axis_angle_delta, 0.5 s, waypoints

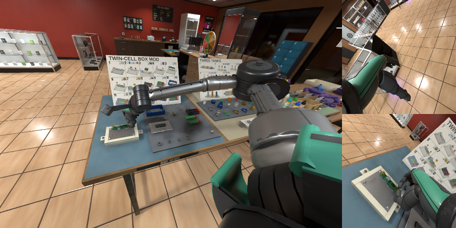R 535 -194 37, 5 1 -100, 100 -4 5, 0, tips 18 36 106, 19 56 108, 6 44 72, -10 40 65, -21 40 59. L 477 359 298, 0 0 -100, -85 -53 0, 96, tips 15 12 123, 21 -106 124, 4 -106 125, -13 -107 122, -28 -104 102. Base. Head -40 30. Camera 130 -59 400, 59 -56 -59, -64 -76 9

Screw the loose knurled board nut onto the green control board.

right position: 0.0 0.0 -0.1; gripper: 0.2; thumb: -0.9 -0.1 0.0; index: 0.9 0.1 0.0; middle: 0.0 0.0 -0.1; ring: 0.0 0.0 0.0; little: 0.0 0.0 0.0
left position: 0.1 0.1 0.0
base: 0.0 0.0 0.0
